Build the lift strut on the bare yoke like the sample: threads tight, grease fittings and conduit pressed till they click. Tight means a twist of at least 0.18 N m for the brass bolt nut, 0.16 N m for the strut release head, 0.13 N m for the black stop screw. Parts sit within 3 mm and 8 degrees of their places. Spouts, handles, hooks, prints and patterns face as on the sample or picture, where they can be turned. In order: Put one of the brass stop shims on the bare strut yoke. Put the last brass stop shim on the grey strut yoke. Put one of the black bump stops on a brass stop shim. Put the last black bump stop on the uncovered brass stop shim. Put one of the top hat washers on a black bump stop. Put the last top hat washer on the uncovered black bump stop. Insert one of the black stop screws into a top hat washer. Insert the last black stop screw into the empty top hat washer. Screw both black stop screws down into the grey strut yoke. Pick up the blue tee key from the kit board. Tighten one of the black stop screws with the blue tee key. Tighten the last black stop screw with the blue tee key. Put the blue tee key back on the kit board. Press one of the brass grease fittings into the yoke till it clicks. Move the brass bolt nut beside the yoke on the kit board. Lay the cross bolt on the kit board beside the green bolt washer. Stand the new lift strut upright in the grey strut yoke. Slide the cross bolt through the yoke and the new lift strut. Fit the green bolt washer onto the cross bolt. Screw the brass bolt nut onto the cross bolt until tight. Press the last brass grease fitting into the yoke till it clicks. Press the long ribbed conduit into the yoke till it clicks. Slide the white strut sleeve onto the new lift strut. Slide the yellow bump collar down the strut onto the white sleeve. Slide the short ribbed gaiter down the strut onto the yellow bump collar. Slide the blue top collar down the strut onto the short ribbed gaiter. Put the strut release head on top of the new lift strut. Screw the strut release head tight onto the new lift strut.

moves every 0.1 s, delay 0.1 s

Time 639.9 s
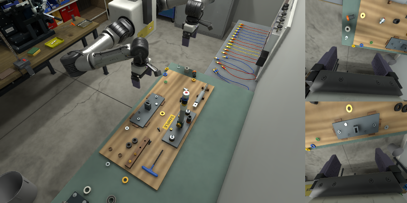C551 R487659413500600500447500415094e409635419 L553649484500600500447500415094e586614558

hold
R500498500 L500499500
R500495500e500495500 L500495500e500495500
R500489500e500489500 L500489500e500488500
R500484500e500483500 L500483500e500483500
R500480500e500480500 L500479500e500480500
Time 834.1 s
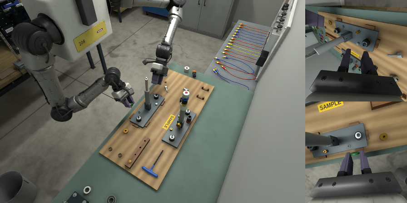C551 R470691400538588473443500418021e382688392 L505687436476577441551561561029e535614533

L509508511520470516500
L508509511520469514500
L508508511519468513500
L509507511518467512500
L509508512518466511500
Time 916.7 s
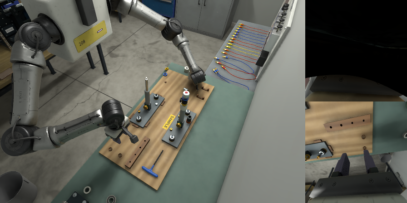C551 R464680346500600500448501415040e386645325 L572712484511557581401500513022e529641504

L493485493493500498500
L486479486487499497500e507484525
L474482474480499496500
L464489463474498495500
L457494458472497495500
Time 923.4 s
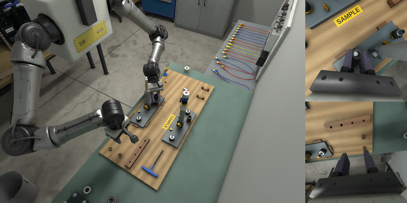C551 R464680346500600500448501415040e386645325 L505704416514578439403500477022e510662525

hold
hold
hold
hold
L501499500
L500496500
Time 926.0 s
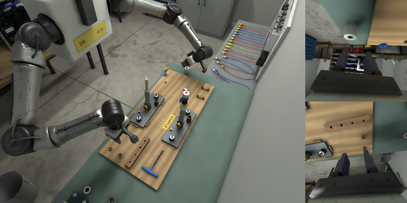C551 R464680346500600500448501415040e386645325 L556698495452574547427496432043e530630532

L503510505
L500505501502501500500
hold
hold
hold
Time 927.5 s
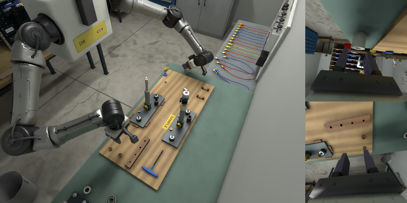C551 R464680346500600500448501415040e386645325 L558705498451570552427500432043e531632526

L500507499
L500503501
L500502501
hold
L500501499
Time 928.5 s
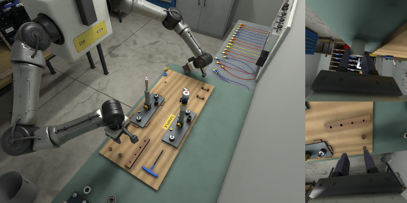C551 R464680346500600500448501415040e386645325 L558708498452570552427501431032e530635524

hold
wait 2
L500494500
L499486498
L494474491500499500500e506484508
L486466481500498500500e510474506
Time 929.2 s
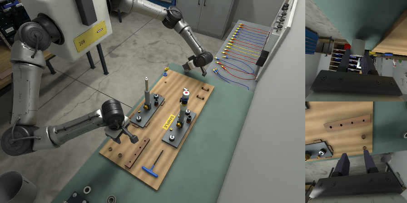C551 R464680346500600500448501415040e386645325 L557704497452571552427501431031e531633525

L478466472500497500500e511470501
L473468465500496501500e512470492
L470470462500496501500e510475489
L470470461500496500500e509480485
L470471461500496500500e507483485
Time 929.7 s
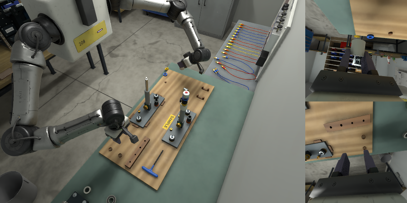C551 R464680346500600500448501415040e386645325 L544687480449571549431501428031e536619525

L470471462500496501500e506487483
L470471461500497501500e505491481
L470471461500497500500e504493480
L470471462500496500500e504492478
L471471462500496501500
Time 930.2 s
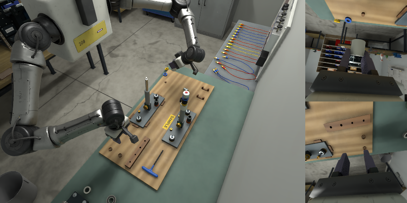C551 R464680346500600500448500415040e386645325 L528671460447571546436501423031e539612516

L471471462500497501500
L470471461500497501500
L471472462500496500500
L471471463499496500500
L471471463500497500500e499487469
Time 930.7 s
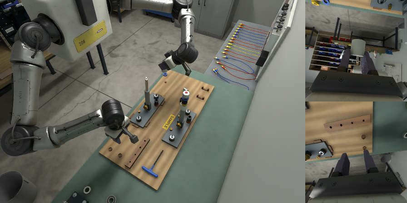C551 R464680346500600500448500415040e386645325 L512655439443571542441501419031e540608501

L471471462500497501500
L471471462500496501500
L471472462500496500500
L471477463500497500500
L473483466499497501500
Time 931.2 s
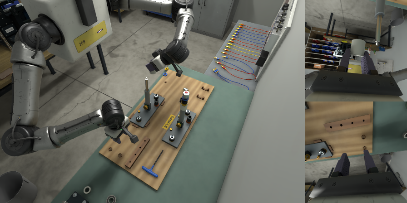C551 R464680346500600500448500415040e386645325 L496640418441570539446501416031e538602482

L482495478
L492506491500499500500
L498507498
hold
hold
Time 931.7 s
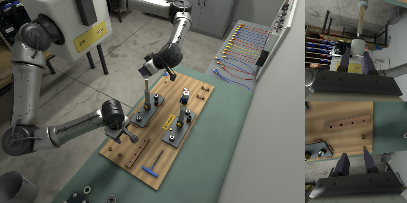C551 R464680346500600500448501415040e386645325 L490639410439570537448500415031e535602472

hold
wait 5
L500502500
L500504501
L500505502e501498503
L500505501e500499500
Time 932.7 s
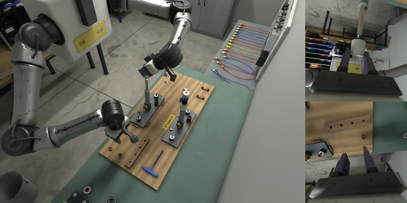C551 R464680346500600500448501415040e386645325 L490640410439570537448500415031e535602473

L501505500
L500506500
L500506500
L500506500
L500506500
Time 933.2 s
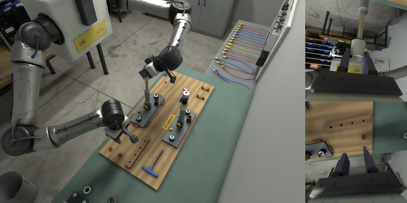C551 R464680346500600500448501415040e386645325 L490643411439570537448500415031e535603473

L500506500
L500504500
hold
hold
L500503500
L500507500
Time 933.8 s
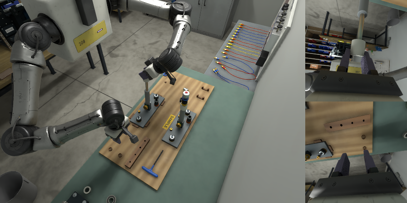C551 R464680346500600500448501415040e386645325 L490645411439570537448500415031e535605473

L500512500
L500515500
L500517500
L500517500
L500517500
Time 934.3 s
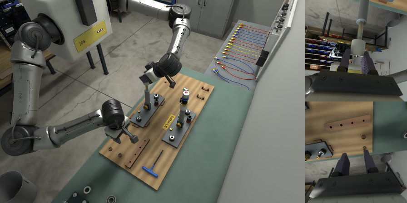C551 R464680346500600500448501415040e386645325 L490651411439570537448501415031e535608473

L500517500
L500517500
L500516500
L500513500
L500509500
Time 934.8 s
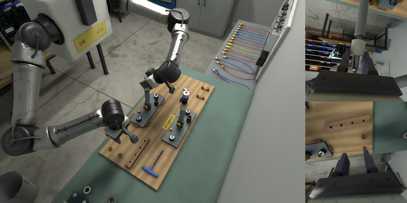C551 R464680346500600500448501415040e386645325 L490661411439570537448501415031e533614472

hold
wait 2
L500501500500500500510
L500501500500500500508
hold
hold
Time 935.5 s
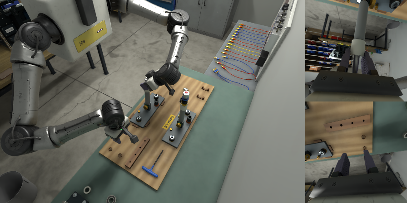C551 R464680346500600500448501415040e386645325 L490663411439570537448500415034e533615472

hold
hold
L500497500
L500493500e502492501
L500487500
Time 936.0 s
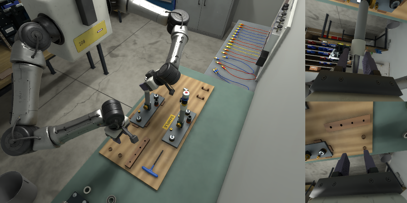C551 R464680346500600500448501415040e386645325 L490662411439570537448500415039e533615472

L500480500
L500476500
L500475500
L501472501499500499500
L502469503498500497500
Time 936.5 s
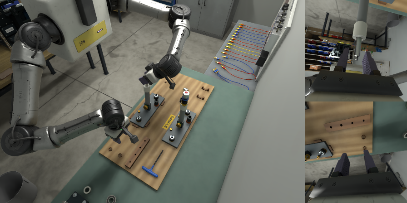C551 R464680346500600500448501415040e386645325 L490651411440571537448500415039e534609473

L506476513496500494500
L512492530494500490500
L517509541493500488500e513488547
L518522543492500487500
L518528541492500487500
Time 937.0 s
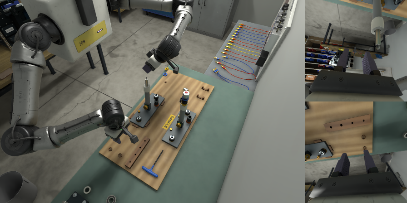C551 R464680346500600501448501415040e386645325 L496646424453583529448500415039e539600486

L517530540492500487500
L517530540492501487500
L517530540492501487500
L518530540492500487500
L518530540492500487500
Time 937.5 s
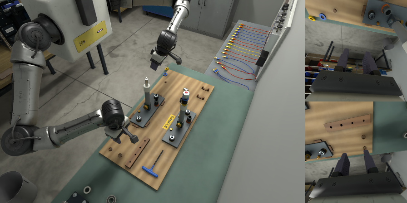C551 R464680346500600501448501415040e386645325 L505663446475596515447500415039e541603513

L517529540492500486500e489504551
L517528539492500486500
L518529540492500487500
L518529540492501487500
L518529540492501486500
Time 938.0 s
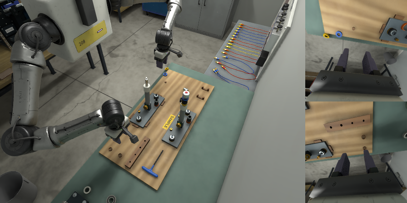C551 R464680346500600501448501415040e386645325 L515679468500600500447499415039e533606541

L518528540492500486500
L517528540492500486500
L518528539492500486500
L517529538492500487500
L516531535492500487500
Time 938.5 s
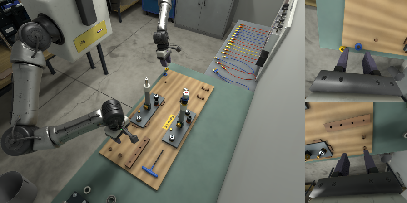C551 R464680346500600501448501415040e386645325 L524694490525596485447500415039e518609565

L512528526493500489500
L506521513496500493500
L502512503498500497500
L501505499
hold
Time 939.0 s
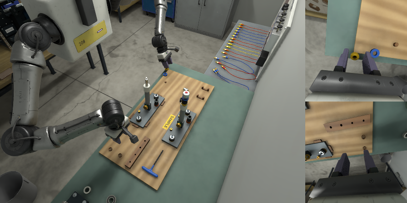C551 R464680346500600500448500415040e386645325 L528706499537590476447500415039e511611572

hold
hold
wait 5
L499498501501498501500
L498496502501496503500e502494500
L494495503502492506500
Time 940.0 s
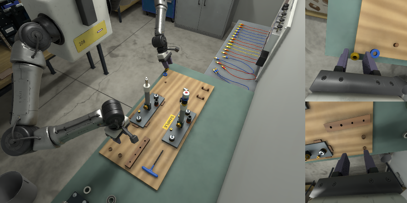C551 R464680346500600500448501415040e386645325 L528705499537590478448500415039e512611572

L491496504503488508500
L488501505504486509500
L489504505505487508496
L493505503504491506500
L497505501502494504500
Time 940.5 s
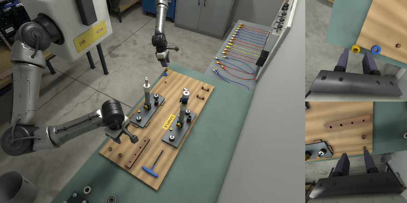C551 R464680346500600500448501415040e386645325 L523705501528596490467500406039e513610570

hold
hold
hold
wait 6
L501498499499502499504
L502496499498504497500
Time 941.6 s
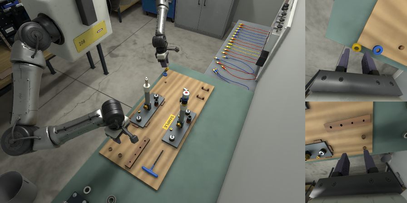C551 R464680346500600500448501415040e386645325 L522706502525597493472500404035e514611569

L506495498497508494500
L509495496496511492500
L511498494496512490500
L510501495496512490500
L506504497497509493500
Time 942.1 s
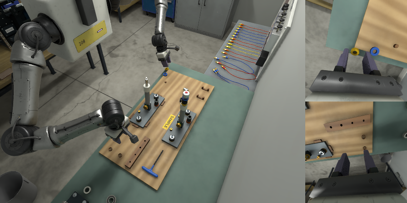C551 R464680346500600500448501415040e386645325 L526704500534592483457499410039e512610571

L503504499498505496500
hold
L500501500
hold
hold
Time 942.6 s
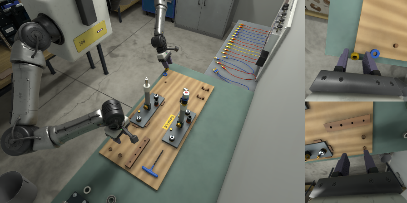C551 R464680346500600500448501415040e386645325 L528706499539589477449500414039e512611572

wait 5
L500501500498499500500
L499503500496498500500
L499507502493498501500
L499510502491497501500
L500511501493497501500
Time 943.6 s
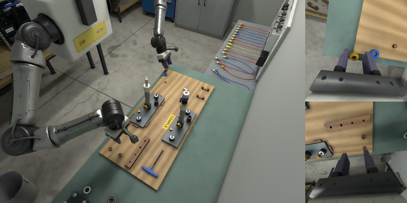C551 R464680346500600500448501415040e386645325 L528707499539588472451494413039e511611572

L500511499495499501500
L500509499
L500506500
L500504500
L500503500
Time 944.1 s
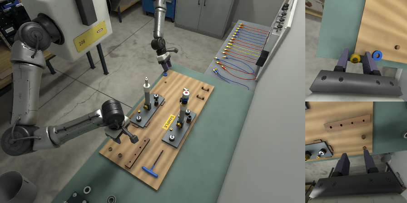C551 R464680346500600500448501415040e386645325 L528712499539586466453487413039e511614572

hold
hold
L500500500500499500476
hold
hold
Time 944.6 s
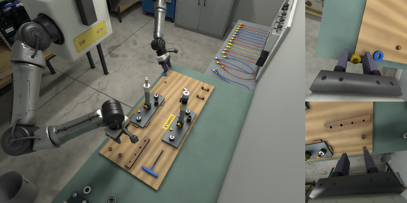C551 R464680346500600500448501415040e386645325 L528713499539586467454487412039e511614571

hold
hold
hold
hold
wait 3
L500494500
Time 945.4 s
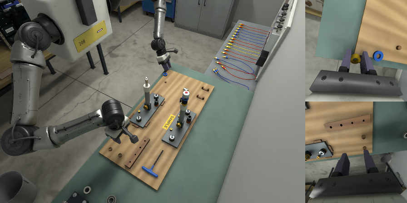C551 R464680346500600500448501415040e386645325 L528713499539586467454487412027e511614571

L499487499
L497476491502499502500
L493468480503498504500
L489465468503499505500e513494488
L486467460503499506500e520500479
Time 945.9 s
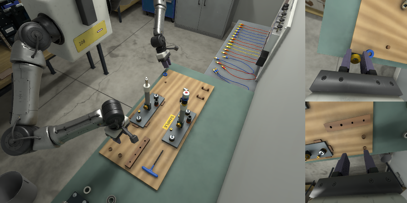C551 R464680346500600501448501415040e386645325 L526703495537588469456488411027e511611573

L486469456504498506500e525504472
L484471456504498506500e527507464
L484470456504498506500e529504460
L485470457504498506500e529501455
L485470456504498506500
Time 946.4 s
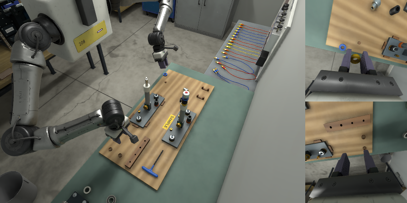C551 R464680346500600500448500415040e386645325 L518686472528593477460489409027e524612557

L485470456504498506500
L485470456504498506500
L485470456504498506500
L485470457504498506500e515488442
L484470457505498506500e512485442
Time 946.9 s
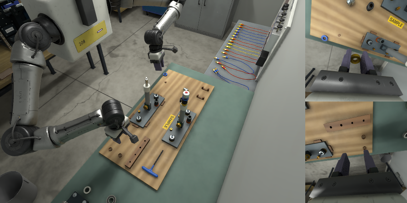C551 R464680346500600500448500415040e386645325 L510669448518597485464492407027e537610528

L485470456505498506500e508484443
L485470456504498506500
L485469457504498506500
L485470457504498505500
L485474457504498505500
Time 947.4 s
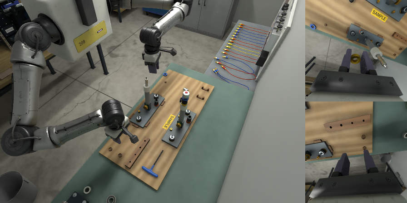C551 R464680346500600500448500415040e386645325 L501653425507600494469497405027e541602497

L485480459503498505500
L490494473502498503500
L496506489501499501500
L499507498
L500503500500500501500
